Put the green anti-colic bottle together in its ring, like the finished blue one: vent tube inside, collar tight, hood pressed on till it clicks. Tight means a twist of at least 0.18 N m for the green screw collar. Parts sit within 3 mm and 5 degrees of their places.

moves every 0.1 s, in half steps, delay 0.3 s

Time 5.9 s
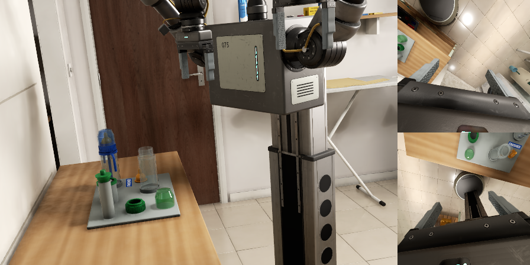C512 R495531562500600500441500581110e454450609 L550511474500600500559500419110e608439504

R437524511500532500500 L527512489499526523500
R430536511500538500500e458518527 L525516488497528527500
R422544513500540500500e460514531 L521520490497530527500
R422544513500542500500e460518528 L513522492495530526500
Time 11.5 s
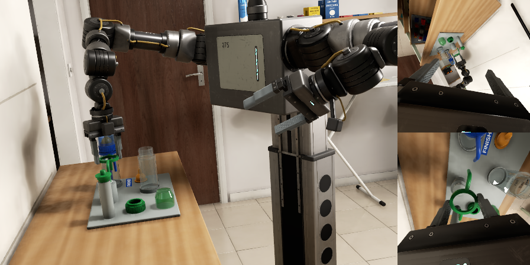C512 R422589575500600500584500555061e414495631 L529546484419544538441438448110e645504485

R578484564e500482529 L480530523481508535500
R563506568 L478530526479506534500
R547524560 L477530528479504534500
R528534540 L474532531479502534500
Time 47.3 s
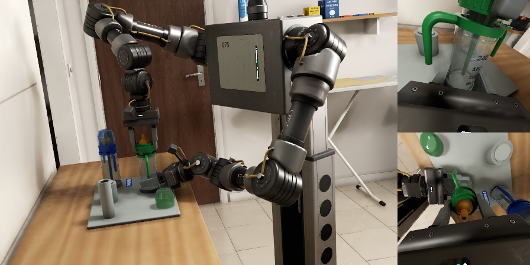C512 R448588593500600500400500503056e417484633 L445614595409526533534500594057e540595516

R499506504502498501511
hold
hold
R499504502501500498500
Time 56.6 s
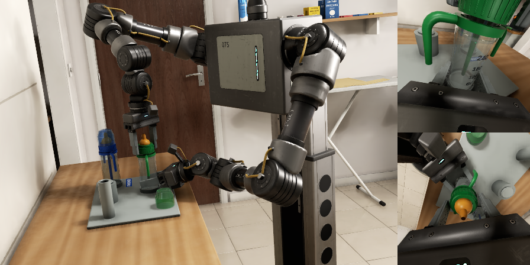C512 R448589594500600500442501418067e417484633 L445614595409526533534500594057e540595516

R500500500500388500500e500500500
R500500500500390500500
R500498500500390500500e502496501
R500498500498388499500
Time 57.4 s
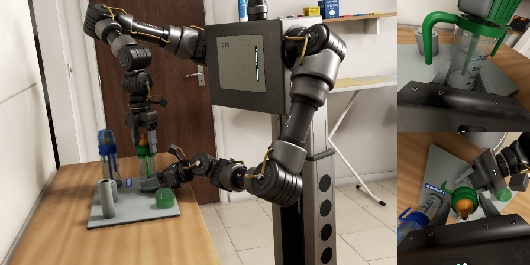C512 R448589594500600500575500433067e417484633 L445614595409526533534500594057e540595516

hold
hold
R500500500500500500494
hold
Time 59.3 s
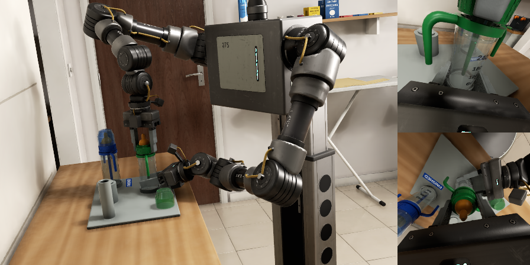C512 R448589594500600500586500448056e417484633 L445614595409526533534500594057e540595516

R497502501500616500500
R497502501500616500500
R499502502502618501500e501502496
R499502502502616501500
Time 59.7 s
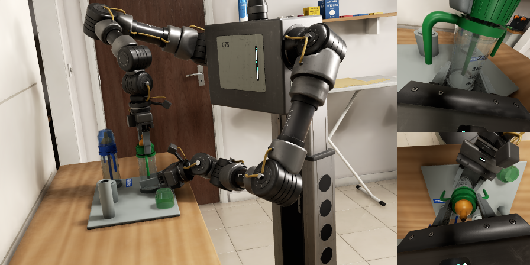C512 R448589594500600500534500406056e417484633 L445614595409526533534500594057e540595516

R499502502502616501500e502496497
R499502502502618501500
R499502502502616501500
R498502503502608501500e499500497
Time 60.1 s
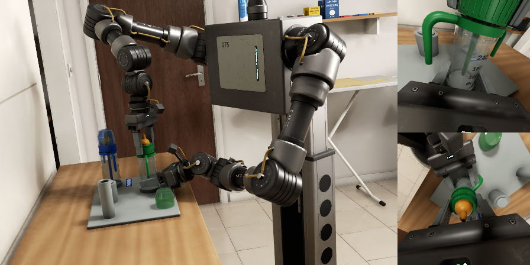C512 R448589594501600500447500415056e416484633 L445614595409526533534500594057e540595516

R498502503502594501500
R499502504502578501500
R501502503501560503500
R501502503502544501500
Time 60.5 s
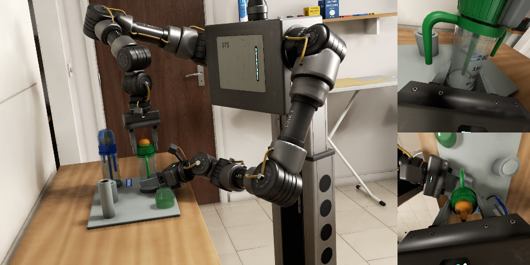C512 R448589593501600500402501478056e416485633 L445614595409526533534500594057e540595516

R501502503502534501500
R499502502500524500500
hold
hold
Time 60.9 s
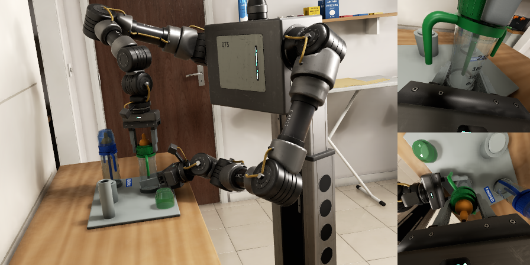C512 R448589594500600500402500519056e416485633 L445614595409526533535501594057e540595516

hold
R499502502502504501518
hold
hold
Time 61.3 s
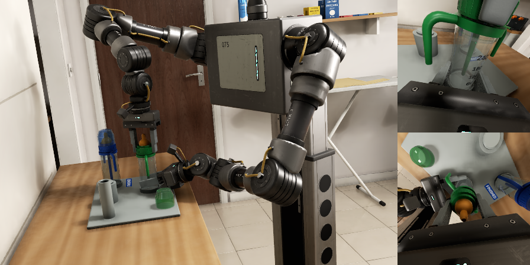C512 R448589594501600500405501530055e416485633 L445614595410526535536500593057e539594515

R502500501
Re504492498
hold
R500486500
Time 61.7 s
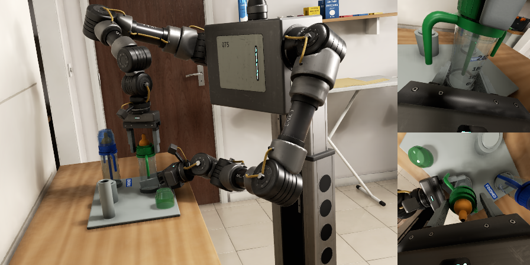C512 R447590594500600501405500531073e416485633 L445614595409526533534500594057e540595516

R500464500
R502446497
R507438490504498498500
R513446473509494497500
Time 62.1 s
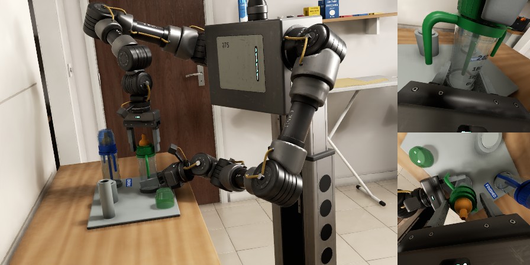C512 R448588594500600501405500532073e417484633 L445614595409526533534500594057e540595516

R522462450513492494500
R532484427515492496500e542484408
R536506413518492495500e548504385
R541528410519490496500e554524372
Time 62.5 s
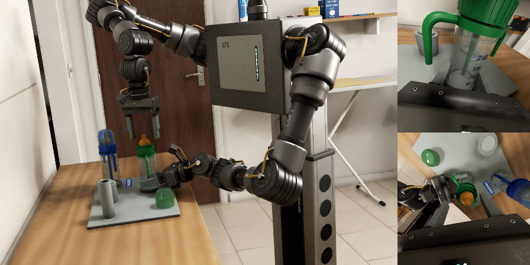C512 R449577591501600504404500529073e420475634 L445614595409526533534500594057e540595516

R539546416519490496500e553544377
R535562422519488496500e557556382
R529576431518490495500e558568392
R525586445517490497500e550586406
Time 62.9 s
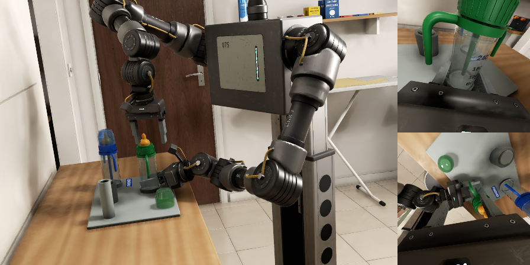C512 R457579574504598517403500523073e429475613 L445614595409526533534500594057e540595516

R518590462516490498500e541596424
R510582478516490498500
R504564491511492498500
R501540498507496500500e513550480
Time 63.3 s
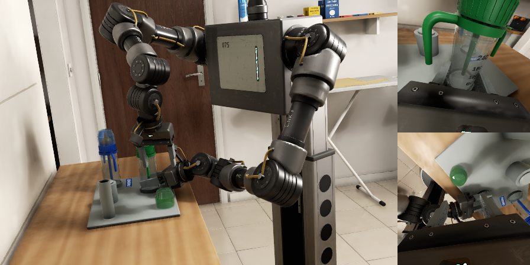C512 R463594561505595530401500516073e441489590 L445614595409526533534500594057e540595516

R501520503e498532496
R499508502e494518501
hold
hold
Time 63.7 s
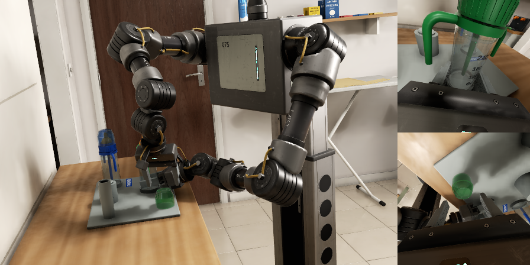C512 R464606559505592538401500512073e447503581 L445614595409526533534500594057e540595516

hold
R500510500
R498520499497500501500
R499532497
R498538499
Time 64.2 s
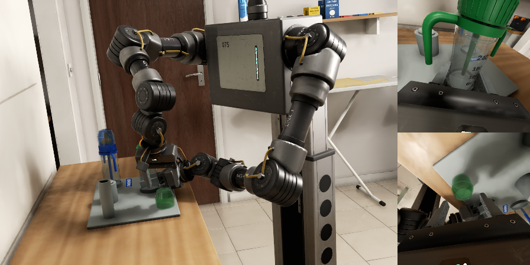C512 R464606559505593538401500512073e446505581 L445614595409526533534500594057e540595516

R500542500
R500540500500500500495
R500534500
R500526500
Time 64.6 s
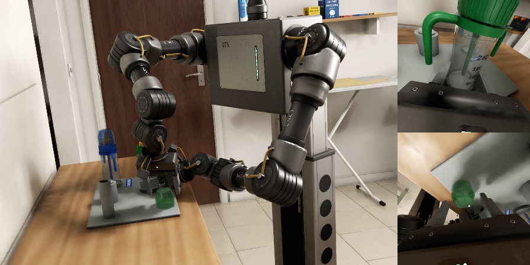C512 R463613558504593537401500512073e446510581 L445614595409526533534500594057e540595516

R500516500500500500495
hold
R500500500500500500495
hold
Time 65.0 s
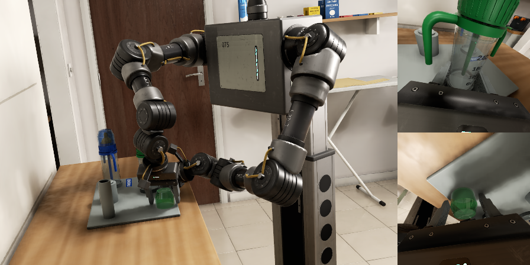C512 R463619558505593537401500512063e447516580 L445614595409526533534500594057e540595516

R500500500500500500495
hold
R500500500500500500495
hold
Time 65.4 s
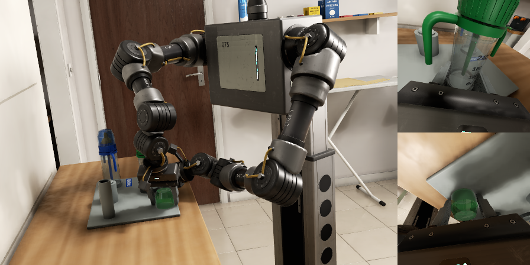C512 R463620558505593537401500512058e447516580 L445614595409526533534500594057e540595516

hold
R500500500500500500495
R500500500500500500495
R500500500500500500504
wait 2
R500474500
R499446502
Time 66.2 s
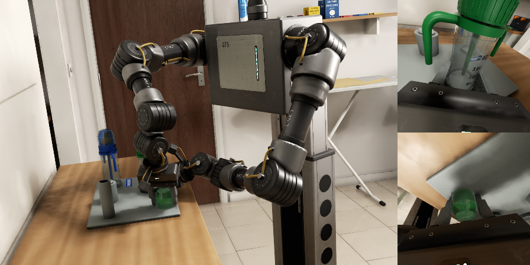C512 R463620558505593537401500512051e447516580 L445614595409526533534500594057e540595516

R498416503500498500500e489428512
R499398509500496500500
R496386514500496500500
R492386519
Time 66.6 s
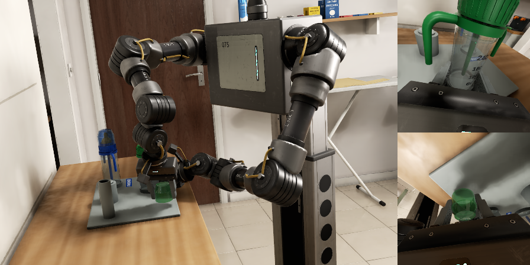C512 R463613558504593537401500512051e446513581 L445614595409526533534500594057e540595516

R487388527501496498500e494402537
R484390535e502390544
R481396550502496501500
R475408563502496501500
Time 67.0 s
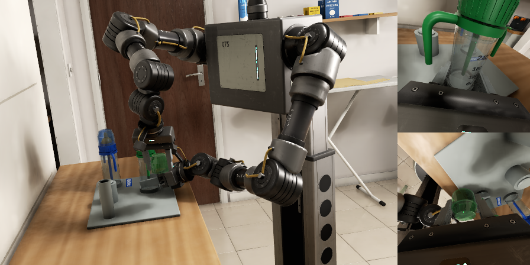C512 R462591561503593536400500509051e443495586 L445614595409526533534500594057e540595516

R467426579
R459446590501496498500
R457474597
R460500596501496498500e456486581
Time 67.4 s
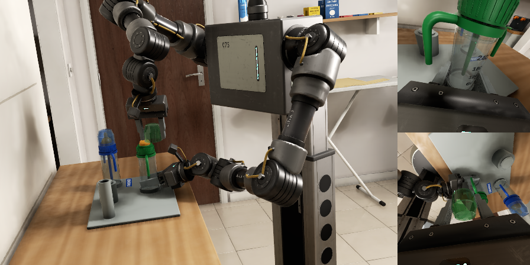C512 R458571572502593537400499506051e441476597 L445614595409526533534500594057e540595516

R470524574
R479536546
R489542519
R497540505
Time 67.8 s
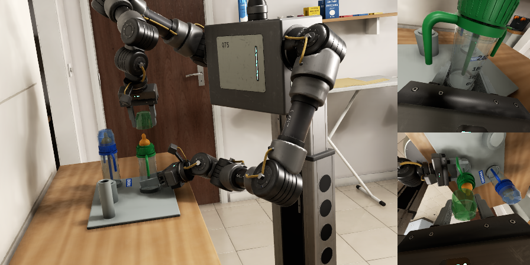C512 R450567591502593537400500504051e432469614 L445614595409526533534500594057e540595516

R500528500
R501514498
R501506498
hold
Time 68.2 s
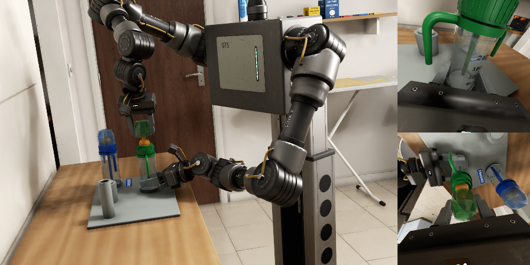C512 R448575595502593537400500504052e428474617 L445614595409526533534500594057e540595516

R500500500499500502504
hold
R500500500500500500504
hold
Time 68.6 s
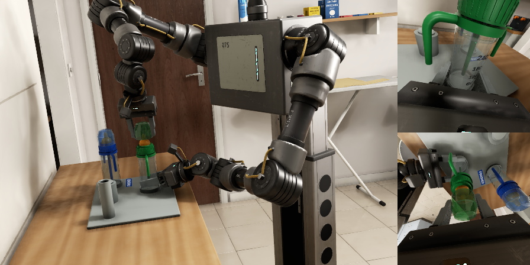C512 R448576595502593537400500504054e427476616 L445614595409526533534500594057e540595516

R500500500
hold
R500500500500500500504
hold
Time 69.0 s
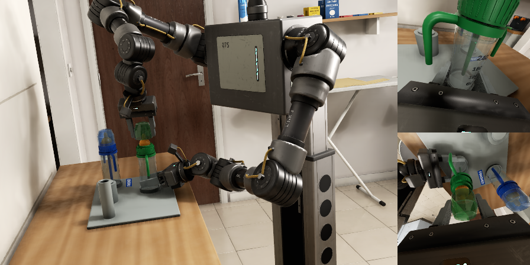C512 R448576595501593537400500504054e427476616 L445614595409526533534500594057e540595516

hold
R501510498500500500492
R501522498
R500530500502498501500
R500530500
R500524500500500500500
R500520500
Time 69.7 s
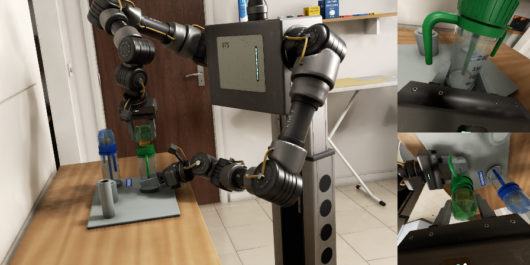C512 R448579594501593537400500504054e427477615 L445614595409526533534500594057e540595516

R499518502
R499520502
R499524502
R498524503
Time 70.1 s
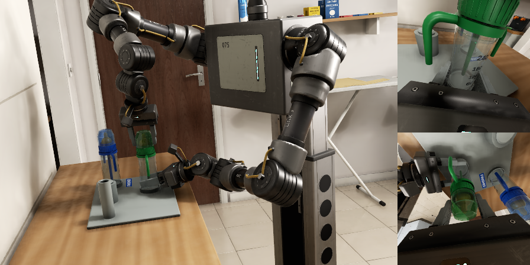C512 R448582594501593538400500503054e426481614 L445614595409526533534500594057e540595516

R498526503
hold
R498528503
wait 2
R498518503
R498510503
R498504503e502494501
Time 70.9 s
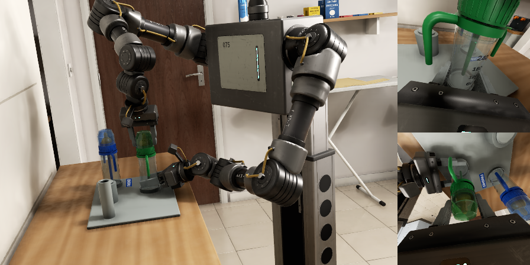C512 R448583594501593538400500503054e426482613 L445614595409526533534500594057e540595516

R498498503
R499496502
R499494502
hold
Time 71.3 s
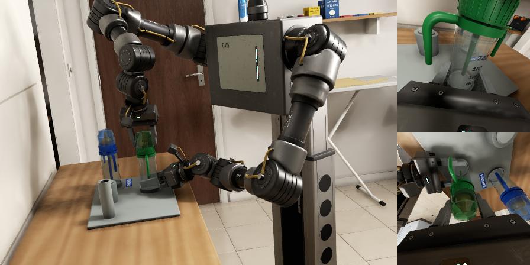C512 R448583594501593538400500503054e426481613 L445614595409526533534500594057e540595516

hold
hold
R500500500500500500519 L501504498500500500523
R500498500 L504504498
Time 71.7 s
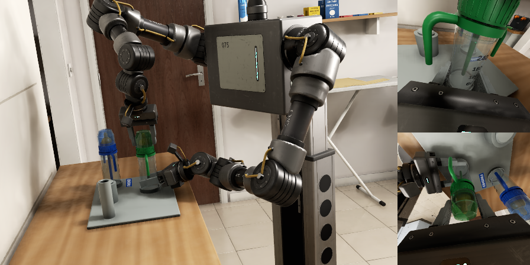C512 R448582594501593537400500503054e426480614 L445613595409526533534500594057e540595516

R500480500 L524502492
R500456500502500501537 L550496483502500501540
R504428501 L575492473502500501530
R509410501 L592484467
R519408501 L597476466
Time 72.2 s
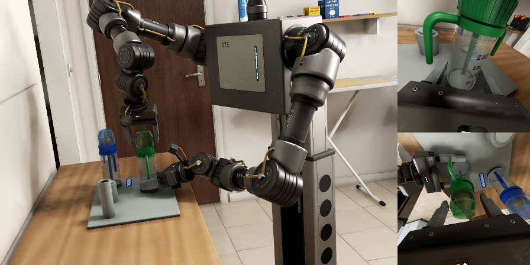C512 R448582594501593537400500503073e426479614 L445614594409527533534500594074e541595515

R527414506e538426526 L592472467
R533436508e544430517 L574472475
R532456507e535450512 L554478481
R521480504e516478506 L528486490
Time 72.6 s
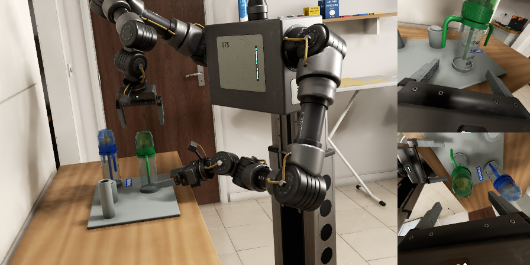C512 R449565595501593537400499503110e430468619 L463611588409526533534500594110e555597508

hold
hold
L497502501
hold
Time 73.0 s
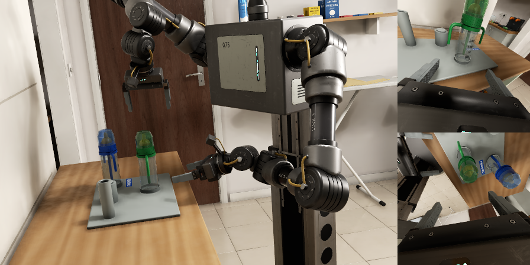C512 R455555596500593538400499503110e437458622 L475606584409526533534500594110e565597504

hold
hold
R500500500 L500500500
hold
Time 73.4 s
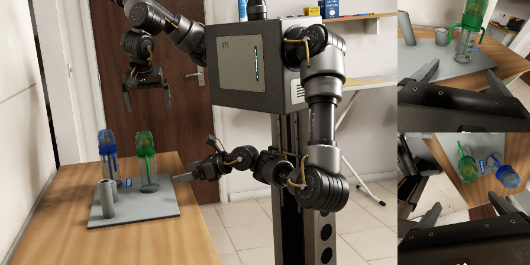C512 R455555596501593538400500503110e437458622 L475606584409526533534500594110e565597504

hold
hold
hold
hold
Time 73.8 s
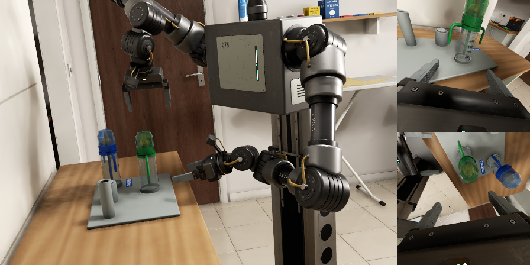C512 R455555596501593538400500503110e437458622 L475606584409526533534500594110e565597504

hold
hold
hold
hold
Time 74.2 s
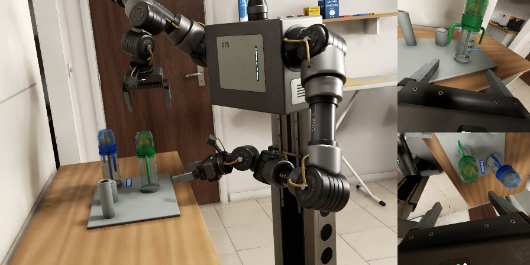C512 R455555596501593538400500503110e437458622 L475606584409526533534500594110e565597504

hold
hold
hold
hold
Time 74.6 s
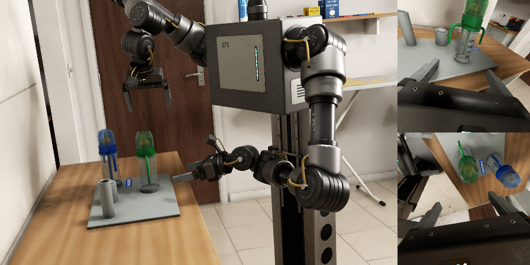C512 R455555596501593538400500503110e437458622 L475606584409526533534500594110e565597504

done
